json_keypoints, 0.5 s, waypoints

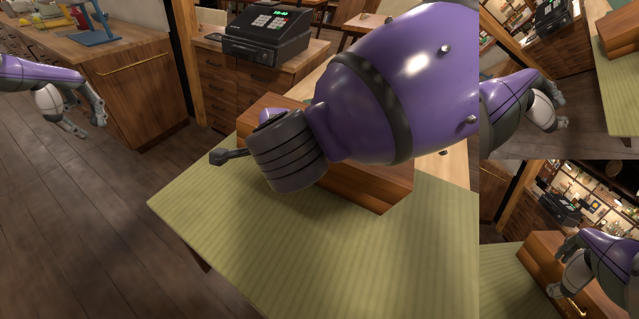R 491 -46 152, 34 -7 -94, 94 -7 35, 51, tips 15 14 124, 24 80 125, 6 79 125, -10 40 66. L 450 300 223, 0 0 -100, -98 17 0, 22, tips 15 -28 124, 24 -65 125, 7 -65 125, -10 -41 66. Base. Head 3 48. Camera 185 4 439, 67 3 -74, 5 -100 0
{"right": {"points": [449.8, -36.9, 264.3, 457.6, -43.3, 139.6, 523.6, -48.3, 164.0], "thumb": [14.9, 14.0, 124.2], "index": [24.0, 79.5, 125.2], "middle": [6.3, 79.5, 125.2], "ring": [-9.9, 39.9, 66.4]}, "left": {"points": [450.6, 300.1, 343.3, 429.7, 303.5, 223.4, 471.1, 296.1, 223.3], "thumb": [14.9, -28.3, 124.1], "index": [23.8, -65.4, 125.4], "middle": [6.6, -65.3, 125.0], "ring": [-10.3, -40.5, 65.8]}, "base": [0.0, 0.0, 0.000], "head": [0.047, 0.837]}

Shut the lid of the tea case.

{"right": {"points": [472.8, -4.4, 297.8, 459.9, -7.2, 173.3, 529.2, 4.1, 186.3], "thumb": [15.0, 14.1, 124.2], "index": [23.6, 79.6, 125.0], "middle": [5.9, 79.1, 125.1], "ring": [-10.0, 39.9, 66.5]}, "left": {"points": [450.6, 300.0, 342.8, 430.0, 304.1, 222.7, 471.9, 296.0, 222.8], "thumb": [14.6, -28.0, 124.5], "index": [23.8, -66.0, 126.4], "ring": [-10.4, -40.4, 65.2]}, "base": [-0.1, 0.0, 0.000]}
